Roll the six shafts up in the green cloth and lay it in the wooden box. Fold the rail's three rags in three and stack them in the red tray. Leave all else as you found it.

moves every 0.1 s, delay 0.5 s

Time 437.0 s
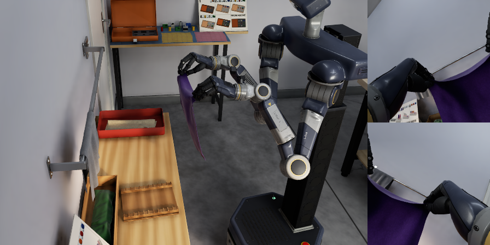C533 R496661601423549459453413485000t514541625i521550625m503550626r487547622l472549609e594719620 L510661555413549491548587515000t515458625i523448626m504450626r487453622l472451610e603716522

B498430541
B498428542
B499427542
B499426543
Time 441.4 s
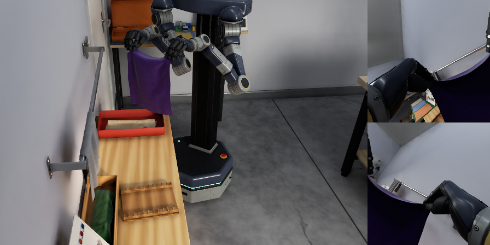C533 R439661663474549417476413456000t513541625i521549625m503550626r487547622l472549609e496719745 L481661640444549433524587544000t515458625i523448626m504450626r488453622l472451610e571716681

R498500502500499500500 L499499504500499500500
R496500502500498500500 L497500508
R491500502500496500500 L495500513500498500500
R488500503500495500500 L493500517500496500500
R485501503500494500500 L490501520499495500500
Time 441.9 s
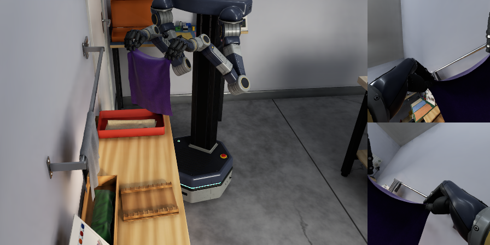C533 R439661663474549417476413456000t513541625i521549625m503550626r487547622l472549609e496719745 L481661640444549433524587544000t515458625i523448626m504450626r487453622l472451610e571716681

R483501503500493500500 L488501522499495499500
R482501503499492500500 L488501524500495499500
R481501503499492500500 L488501524500494500500e472494495
R481501503500492500500 L488501523500494500500
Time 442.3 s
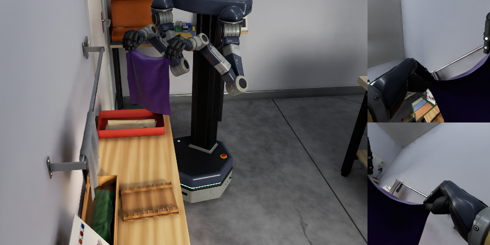C533 R436662663478549416479413455000t513541625i521549625m503550626r487547622l472549609e491720742 L479662645446549432522586545000t515458625i523448626m504450626r487453622l472451610e566716681

R482501503500493500500 L488501522500495500500
R484502502500494500500 L488501519500496500500
R485502502500495500500 L489502516500496500500
R486502501500497500500 L490503512500497499500
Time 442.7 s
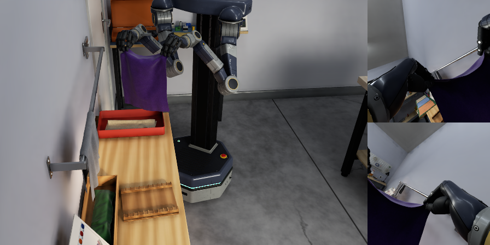C533 R429662664488549414484413453000t513541625i521549625m503550626r487547622l472549609e482719737 L474662654452549427519587546000t515458625i523448626m504450626r487453622l472451610e554715679

R487503501500497500500 L489503510499498499500
R487504501e491495494 L488503509499498500500
R486504501499498500500 L487505508500498500500
R487505500500498501500 L486506507500498500500
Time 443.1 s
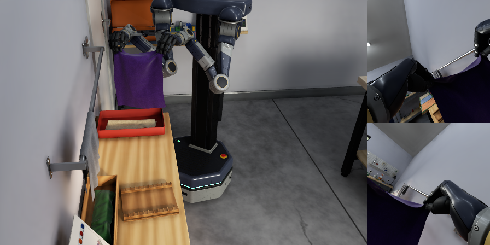C533 R421663664496550413489413451000t513541625i521549625m503550626r487547622l472549609e474717732 L469663662457549424516587547000t515458625i523448626m504450625r487453622l472451610e543713679

R486506500500498501500 L486506507500498500500
R487505500500498500500 L487505507500498500500
R489505501500498500500 L488505506e490495500
R491504501 L490504505500499500500
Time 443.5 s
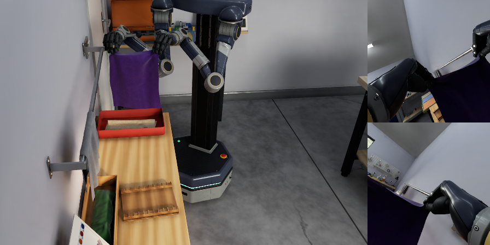C533 R415665664499549413491413451000t513541625i521549625m503550626r487547622l472549609e470716730 L463665665460549423515587547000t515458625i523448626m504450625r487453622l472451610e537712681

R492504500 L492504504
R495503500500499500500 L494503503500499500500
R498502501 L497502502
R500500501
